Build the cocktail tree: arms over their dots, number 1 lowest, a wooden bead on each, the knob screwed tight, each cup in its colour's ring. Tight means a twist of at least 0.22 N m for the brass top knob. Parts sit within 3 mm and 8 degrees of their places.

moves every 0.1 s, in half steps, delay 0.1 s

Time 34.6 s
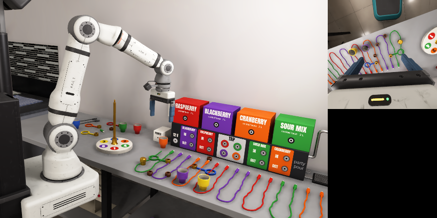C515 R502594565500600500428500569110e428499521

hold
B500500502
B500500506
B500500513
B500500523
R498500501 B500500533
B500501542
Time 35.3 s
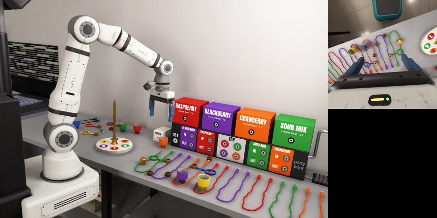C515 R501594566500600500427500568110e428499521

B500501550
R500500500 B500501559
B500502567
R499500503 B500502575
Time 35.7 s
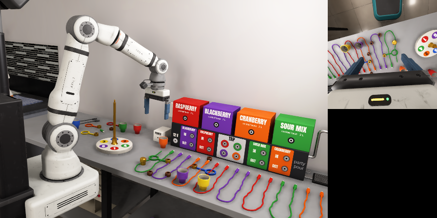C515 R495594575500600500421500562110e426499523

B500502583
B501503590
B501504596
R499500503 B500504600
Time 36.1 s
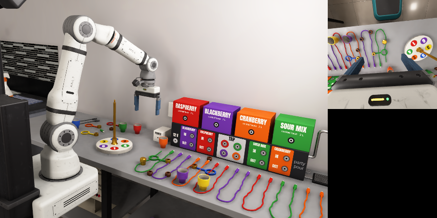C515 R482594589500600500413500548110e422499527

B500506606
R498500501 B501507610
R497502503500498500500 B501508615
B500508617
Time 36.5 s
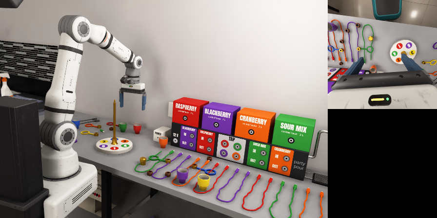C515 R461594605500600500404500529110e416499532

B501511618
R497500503 B502513615
B499511620
B501514624
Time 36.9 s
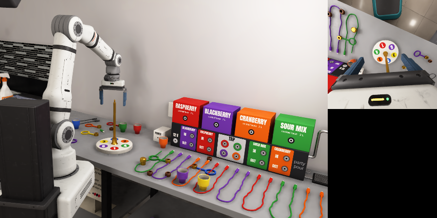C515 R434594618500600499400500504110e408499535

B505519615
B503515611
B502514613
B506521599
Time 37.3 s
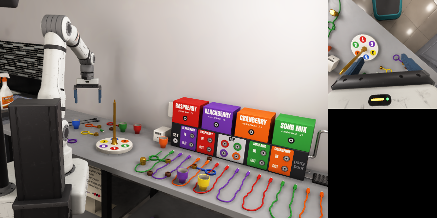C515 R398594623501600499403500474110e399499536

B504520588
B501516586
B502520588
B502523580
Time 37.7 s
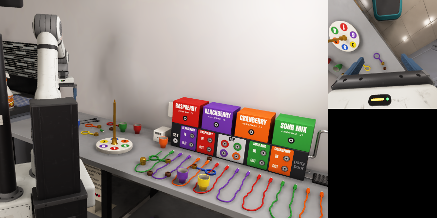C515 R369593620500600500413500450110e389499537

B498519579
B499521583
B502526570
R481506500 B499524561
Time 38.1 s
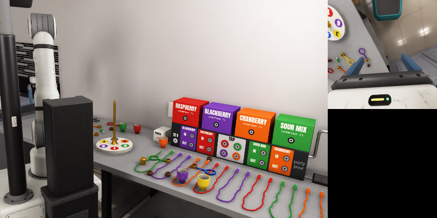C515 R345593611499600500426499433110e381499535

B497522559
B499526553
B498527549
B497525543
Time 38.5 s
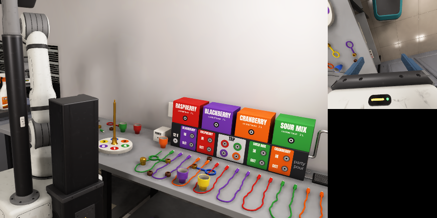C515 R326593603500600500437500422110e375499532

B496527537
R502498499500502500500 B496528531
B495528527
B496528523
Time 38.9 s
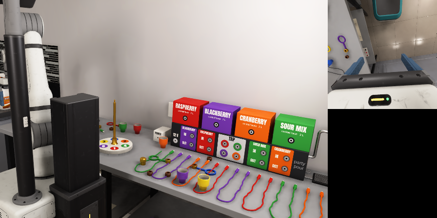C515 R317594597500600500443500418110e373499531

B497529516
R498502501 B502529510
B511529506
B523529497
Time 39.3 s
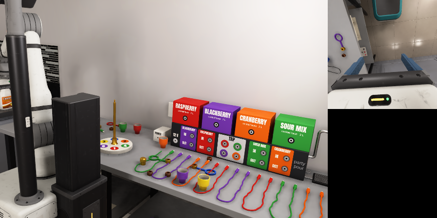C515 R313594593500600500447500415110e371499530

B533527486
B540526482
R501500502 B544526482
B545525482
